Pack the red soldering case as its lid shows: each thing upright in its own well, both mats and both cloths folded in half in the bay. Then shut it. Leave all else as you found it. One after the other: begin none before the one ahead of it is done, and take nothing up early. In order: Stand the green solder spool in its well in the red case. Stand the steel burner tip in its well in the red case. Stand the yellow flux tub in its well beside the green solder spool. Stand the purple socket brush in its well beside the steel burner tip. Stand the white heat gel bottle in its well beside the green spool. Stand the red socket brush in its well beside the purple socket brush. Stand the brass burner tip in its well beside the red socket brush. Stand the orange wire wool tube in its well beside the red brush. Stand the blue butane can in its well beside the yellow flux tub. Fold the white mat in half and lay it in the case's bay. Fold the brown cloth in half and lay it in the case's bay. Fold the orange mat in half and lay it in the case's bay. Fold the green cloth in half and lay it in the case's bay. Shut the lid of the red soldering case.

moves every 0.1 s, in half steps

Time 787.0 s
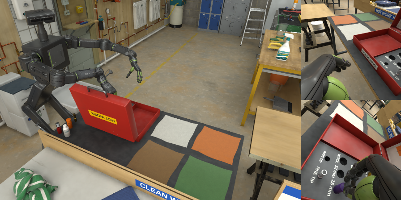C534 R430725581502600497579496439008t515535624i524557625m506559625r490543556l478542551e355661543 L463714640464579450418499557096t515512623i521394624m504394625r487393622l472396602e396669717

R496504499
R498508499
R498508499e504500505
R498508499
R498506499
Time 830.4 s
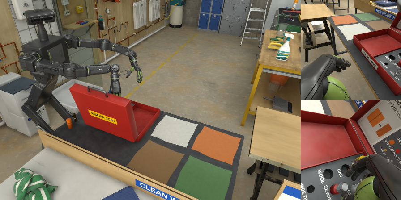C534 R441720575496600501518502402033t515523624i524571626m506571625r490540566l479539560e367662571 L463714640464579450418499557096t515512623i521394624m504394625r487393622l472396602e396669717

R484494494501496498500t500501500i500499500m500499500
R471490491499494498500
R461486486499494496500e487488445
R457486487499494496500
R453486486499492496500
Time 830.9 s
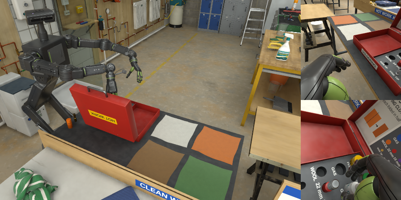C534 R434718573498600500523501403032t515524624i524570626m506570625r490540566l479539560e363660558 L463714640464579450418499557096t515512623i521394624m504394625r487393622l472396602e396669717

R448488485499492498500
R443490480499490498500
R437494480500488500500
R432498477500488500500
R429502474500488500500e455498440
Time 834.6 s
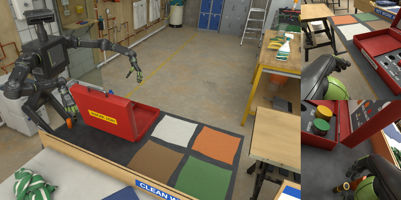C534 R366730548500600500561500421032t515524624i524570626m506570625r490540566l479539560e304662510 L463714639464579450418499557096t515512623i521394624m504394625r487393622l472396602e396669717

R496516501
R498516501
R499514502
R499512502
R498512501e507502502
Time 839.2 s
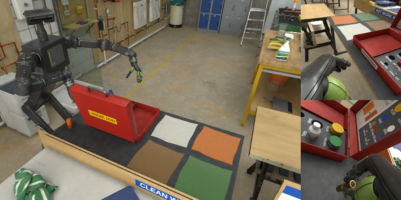C534 R377720560500600500568500426009t515533624i523556626m506559625r490541558l479541552e319659514 L463714639464579450418499557096t515512623i521394624m504394625r487393622l472396602e396669717

R550480553500488500500
R552478554502488499500
R552478554501488498500
R552480554499488498500e558490536
R552484552500488500500e557488543
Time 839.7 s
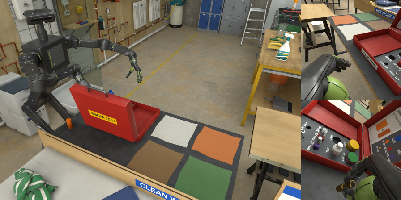C534 R391715574500600500575500434009t515533624i523556626m506559625r490541558l479541552e336657523 L463714639464579450418499557096t515512623i521394624m504394625r487393622l472396602e396669717

R553486552500488500500e550492538
R555490549501488498500e547498543
R557492549501488498500
R557494549500486500500t500507498i500496498m500496498r500501499
R559494548500486500500t500508498i500495498m500495498l500501499
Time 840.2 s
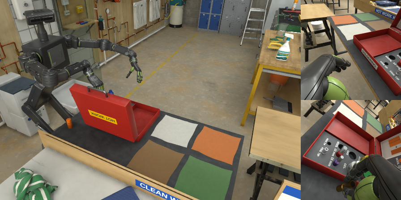C534 R407713588499600500583500444009t515533624i524556626m506559625r490542558l479541552e349656535 L463714640464579450418499557096t515512623i521394624m504394625r487393622l472396602e396669717

R558496546499486498500r500501498
R559498542501488498500t500509498
R564498530501488498500r500501499l500500499e531498545
R569496517499488498500i499497499m499494497
R569494494498490499500
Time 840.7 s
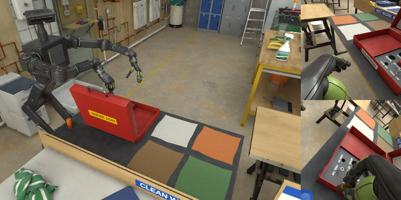C534 R424713598500600500588500453009t515533624i525555625m507559625r490543556l478542551e358656547 L463714640464579450418499557096t515512623i521394624m504394625r487393622l472396602e396669717

R568496477498492501500
R565498466500494500500
R562498462499496498500
R558498463499496498500e513500524
R555498464498496499500
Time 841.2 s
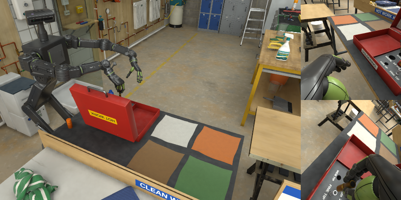C534 R442713592498600498591501459008t515534624i524555625m506558625r490543556l478542551e361657553 L463714639464579450418499557096t515512623i521394624m504394625r487393622l472396602e396669717

R547500468498496499500
R540506472499496498500
R526518481
R511530489
R503534495
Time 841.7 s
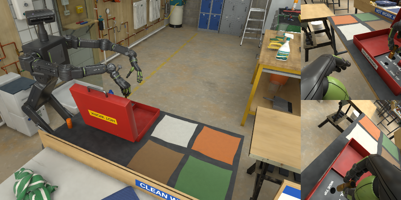C534 R454716585499600497592500462008t515534624i524555625m506558625r490543556l478542551e363660559 L463714640464579450418499557096t515512623i521394624m504394625r487393622l472396602e396669718

R499530498
R498524499
R496520499
R496516499
R496510499
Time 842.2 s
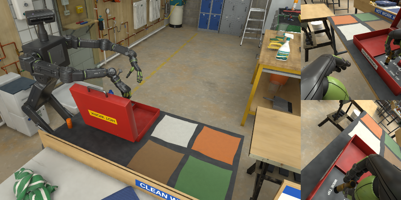C534 R454724585499600497592500462008t515534624i524555625m506558625r490543556l478542551e363664560 L463714640464579450418499557096t515512623i521394624m504394625r487393622l472396602e396669718

R496504499
hold
hold
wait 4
R495496497
hold
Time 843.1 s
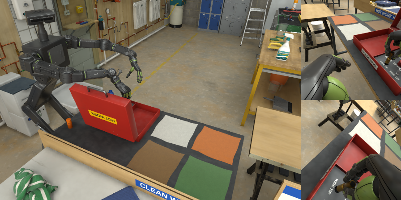C534 R454725585499600497592500462008t515534624i524555625m506558625r490543556l478542551e363665560 L463714640464579450418499557096t515512623i521394624m504394625r487393622l472396602e396669718

hold
hold
R498500499
hold
R496502499502500501500
hold
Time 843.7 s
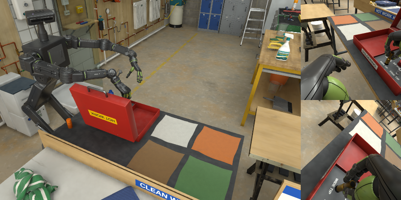C534 R454726585498600498592501462008t515534624i524555625m506558625r490543556l478542551e363665560 L463714640464579450418499557096t515512623i521394624m504394625r487393622l472396602e396669718

R498500499502500501500
R498500499
R498500499
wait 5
R496498499
hold
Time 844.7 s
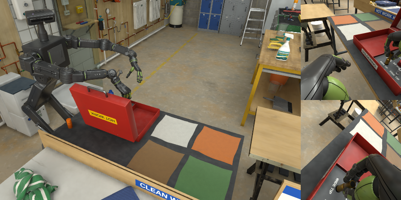C534 R454727585498600499592501462008t515534624i524555625m506558625r490543556l478542551e363666560 L463714640464579450418499557096t515512623i521394624m504394625r487393622l472396602e396669718

R496500499
R496502499
R498502499t501509497m500495498
R498502499
R496504499
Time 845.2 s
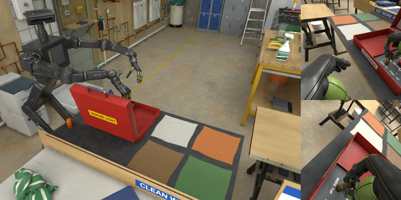C534 R454728585498600499592502462008t515534624i524555625m506558625r490543556l478542551e363666560 L463714640464579450418499557096t515512623i521394624m504394625r487393622l472396602e396669718

R496506499
hold
hold
hold
R496502499
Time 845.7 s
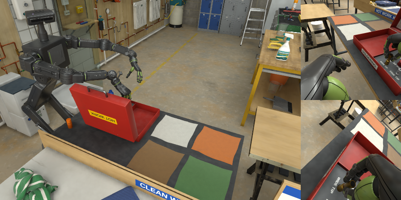C534 R454729585498600499592501462008t515534624i524555625m506559625r490543556l478542551e363667561 L463714640464579450418499557096t515512623i521394624m504394625r487393622l472396602e396669718

R496506499e502500508
R498508499
R498506499
R496508499
R498506499
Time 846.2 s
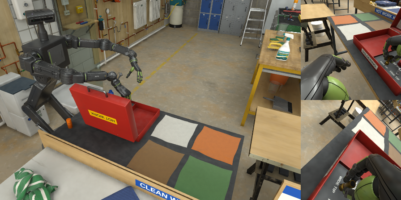C534 R454731585498600499592502462008t515534624i524555625m506559625r490543556l478542551e363667561 L463714640464579450418499557096t515512623i521394624m504394625r487393622l472396602e396669717

R498506499
R496506499
R496504499
R496502499
hold
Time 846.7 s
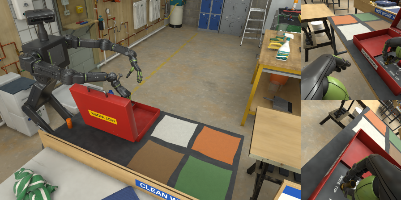C534 R454733585498600499592501462008t515534624i524555625m506558625r490543556l478542551e363669562 L463714640464579450418499557096t515512623i521394624m504394625r487393622l472396602e396669717

hold
R498500499
hold
Rt500507498m500496498
Rt500502500i500499500m500499500
Rt500499500i500501500m500501500
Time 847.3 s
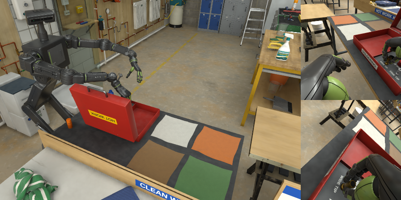C534 R454733585498600499592501462009t515533624i524555625m506559625r490543556l478542551e363669562 L463714640464579450418499557096t515512623i521394624m504394625r487393622l472396602e396669717

Rt500497500i500503500m500503500
Rt500495500i500506500m500505500
Rt500491500i500512500m500509500r500498503l501498504
Rt500494500m500507500r500497504l500499503
Rt500498500i499506500r500498506l501498506
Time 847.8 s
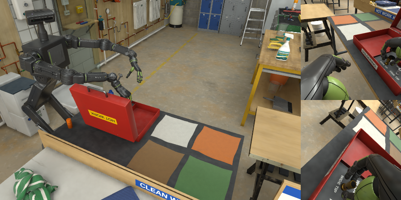C534 R454734585498600499592502462027t515525624i525566625m506567625r490541559l478540553e363669562 L463714640464579450418499557096t515512623i521394624m504394625r487393622l472396602e396669717

hold
Rl500500503
R498498499r500500502l500500502
Rr500500502l500500502
Rr500500502
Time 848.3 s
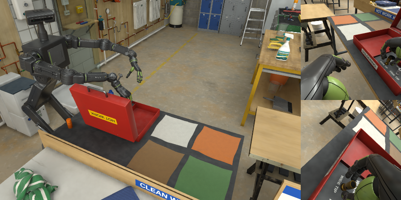C534 R454734585498600499592502462027t515526624i524568625m506568625r490540564l478539558e363669562 L463714640464579450418499557096t515512623i521394624m504394625r487393622l472396602e396669717

Rr500500502
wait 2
R496496499
R496490499
R498484499
R498478499
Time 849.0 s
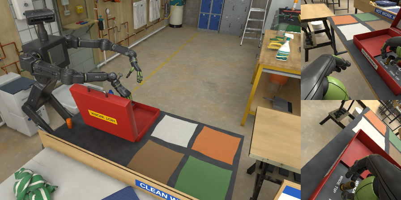C534 R454732585498600499592501462027t515526624i524568625m506568625r490540566l478539559e363668562 L463714640464579450418499557096t515512623i521394624m504394625r487393622l472396602e396669717

R496474499
R496468499
R498466499
R498466499
R498468499
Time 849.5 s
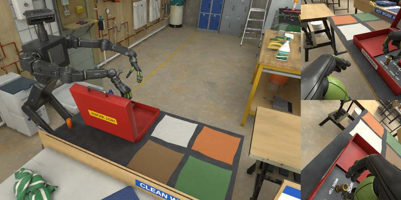C534 R454725585498600499592501462027t515526624i524568625m506568625r490540566l478539559e363664560 L463714640464579450418499557096t515512623i521394624m504394625r487393622l472396602e396669717

R496480499
hold
hold
R498498499
R496498499t500494500i500506500m501506500
R484492496t500490500i500510500m501509500
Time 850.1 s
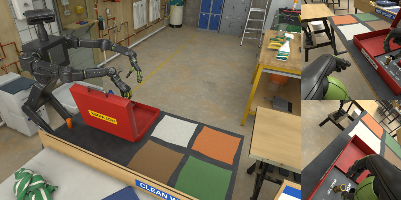C534 R454722585498600499592502462033t515523624i524571625m506571625r490540566l478539559e363663560 L463714640464579450418499557096t515512623i521394624m504394625r487393622l472396602e396669717

R471486493t500491500e491488474
R464480491501500498500t500495500m500504500e486484462
R458478491501502498500i500501500e483488461
R452480490e478490458
R449482489502502499500e476486457
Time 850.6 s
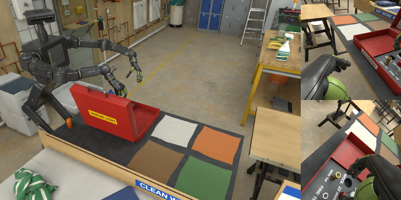C534 R443718583500600499592500461046t515516624i524577625m507577625r490540566l478539559e358660549 L463714640464579450418499557096t515512623i521394624m504394625r487393622l472396602e396669717

R442490485502504499500e473490455
R437492480500504500500e466496451
R432494477500504500500e467498455
R425498477501506502500
R420500474501506502500
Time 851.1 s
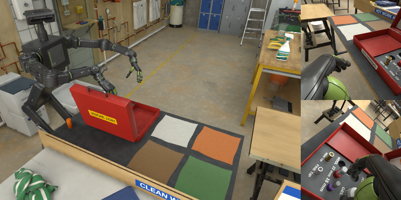C534 R425717577500600500590500456046t515516624i524577625m507577625r490540566l478539559e349658535 L463714640464579450418499557096t515512623i521394624m504394625r487393622l472396602e396669717

R416500473501506502500
R414498472500506500500
R414500472500506500500e446496455
R414502472501506502500e448492460
R414500472501506502500
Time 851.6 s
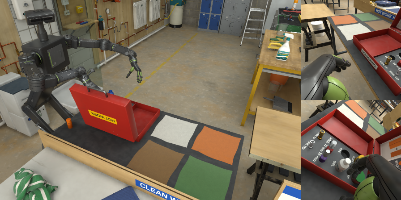C534 R402717570501600500587499451046t515516624i524577625m507577625r490540566l478539559e334657522 L463714639464579450418499557096t515512623i521394624m504394625r487393622l472396602e396669717

R414500472499506502500
R415500469499506502500
R419502460501508502500
R425506452501508502500
R433508446500506500500
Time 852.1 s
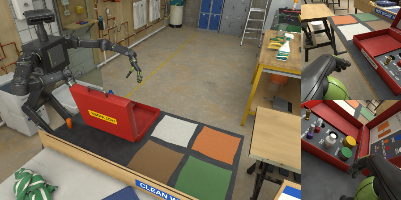C534 R382718560500600500584500446046t515516624i524577625m507577625r490540566l478539559e314658512 L463714639464579450418499557096t515512623i521394624m504394625r487393622l472396602e396669717

R443508441500506500500
R453508440e420494487
R460508443499504502500e429488490
R464508445500506500500e432494496
R466508451500506500500
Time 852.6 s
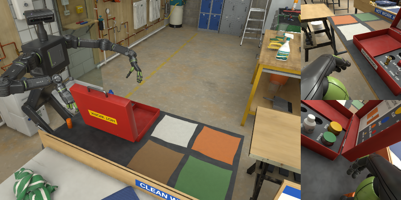C534 R368721543500600500581500441046t515516624i524577625m507577625r490540566l478539559e292657508 L463714639464579450418499557096t515512623i521394624m504394625r487393622l472396602e396669717

R468506457
R472504460500504500500
R478510466
R483516476
R485520483
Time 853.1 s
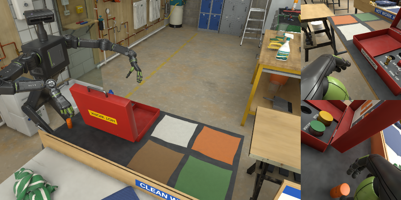C534 R362725534500600501580501440046t515516624i524577625m507577625r490540566l478539559e279657509 L463714639464579450418499557096t515512623i521394624m504394625r487393622l472396602e396669717

R489520489
R494516491
R495512495
hold
hold
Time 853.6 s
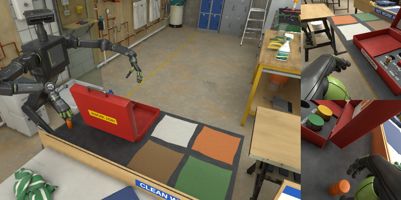C534 R361728532500600500580500440046t515516624i524577625m507577625r490540566l478539559e277657509 L463714639464579450418499557096t515512623i521394624m504394625r487393622l472396602e396669717

hold
hold
hold
R501498504
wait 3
R499504502
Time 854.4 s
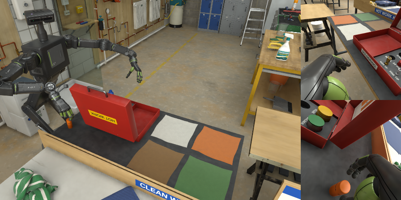C534 R362728532500600500580500440046t515516624i524577625m507577625r490540566l478539559e277657509 L463714639464579450418499557096t515512623i521394624m504394625r487393622l472396602e396669717

R499510502
R499512502
R499514502
R498516501
R498514501
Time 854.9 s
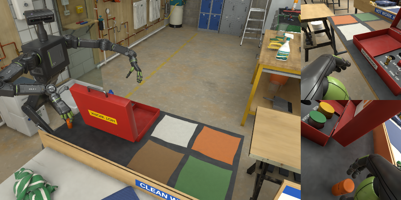C534 R362733532500600500580500440046t515516624i524577625m507577625r490540566l478539559e279658509 L463714639464579450418499557096t515512623i521394624m504394625r487393622l472396602e396669717

R496512501
R497510503
R499508502
R501506502
hold
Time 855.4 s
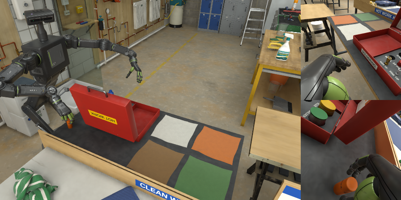C534 R362736532500600501580500440046t515516624i524577625m507577625r490540566l478539559e280659509 L463714639464579450418499557096t515512623i521394624m504394625r487393622l472396602e396669717

hold
R498498501
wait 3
Rt500506500i500495500m500495500
hold
Ri500495500m500495500
Rt500504500i500495500m500495500
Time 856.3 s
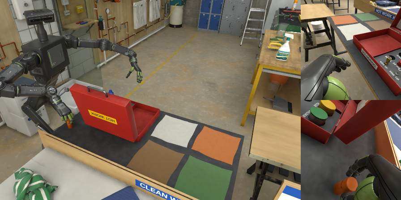C534 R361736532500600500580500440035t515522624i524572625m506572625r490540566l478539559e280659509 L463714639464579450418499557096t515512623i521394624m504394625r487393622l472396602e396669717

Rt500504500i500495500m500495500
Rt500504500i500495500m500495500
Rt500504500i500495500m500495500
Rt500505500i500495500m500495500
Rt500499500i500494500m500500499
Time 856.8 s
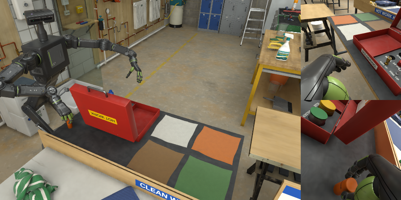C534 R362736532500600500580500440026t515525625i524566626m507566626r490540566l478539559e280659509 L463714639464579450418499557096t515512623i521394624m504394625r487393622l472396602e396669717

Rt500504499i500498499m500498499
Rt501509498i499497499m500496499r500500499l501500499
Rt501515496i499497498m500494498r500500497l501500497
Rt501511498m500495499
Ri499495499m499494498r500500497
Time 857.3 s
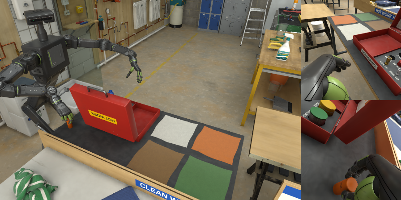C534 R361736532500600500580500440024t515526624i524565625m507566625r490540563l479539557e280659509 L463714639464579450418499557096t515512623i521394624m504394625r487393622l472396602e396669717

Rr500500497l501500498
Rt500510498l501501498
Rm500494498r500500497l500500498
Rt500511498l500500498
Rt500511497r500501497l500500498
Rt500512497l500501498
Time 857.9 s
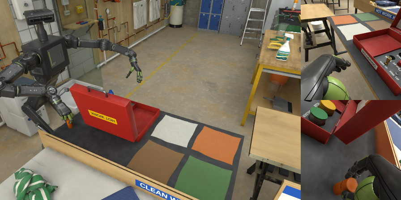C534 R362736532500600500580500440024t515526625i523565626m506566626r490540559l479540553e280659509 L463714639464579450418499557096t515512623i521394624m504394625r487393622l472396602e396669717

Ri500494498r500501498
Rr500501498l500501499
Rm500493497l500501499
Rt500512497r499501499
Rt500513497r499502499
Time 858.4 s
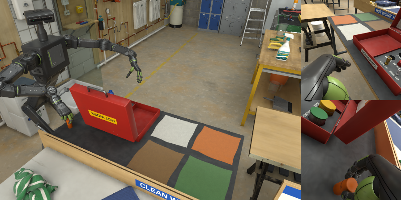C534 R361736532500600500580500440024t515526624i524564625m506566625r490542556l478542551e280659509 L463714639464579450418499557096t515512623i521394624m504394625r487393622l472396602e396669717

R499492502
R499482502
R499474502t501514497
R499468502
R499462502
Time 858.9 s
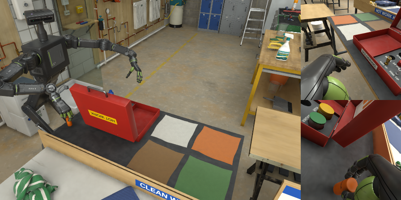C534 R362730532500600500580500440024t515526625i524564625m506566625r490543556l478542551e279658509 L463714639464579450418499557096t515512623i521394624m504394625r487393622l472396602e396669717

R502456506
R508456512498502501500
R518456520500504500500
R527462532500506500500
R536468540500508500500
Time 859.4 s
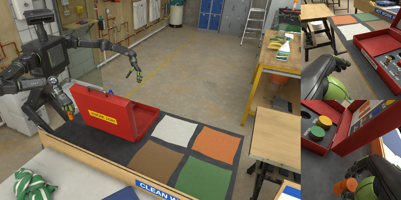C534 R366719538500600500577500437024t515526625i524564625m506566625r490543556l478542551e283657509 L462714639464579450418499557096t515512623i521394624m504394625r487393622l472396602e396669717

R544472546500508500500e586490497
R547472550500508500500e595490505
R550470553500508500500e599494513
R548472555500510500500e598494517
R550470555500510500500e598490523
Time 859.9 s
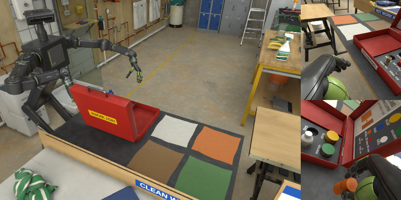C534 R378713550500600500572500431024t515526625i524564625m506566625r490543556l478542551e308655511 L463714639464579450418499557096t515512623i521394624m504394625r487393622l472396602e396669717

R553472552500510500500
R559476548500510500500
R562480543500512500500
R566482538500514500500
R569488533499514498500
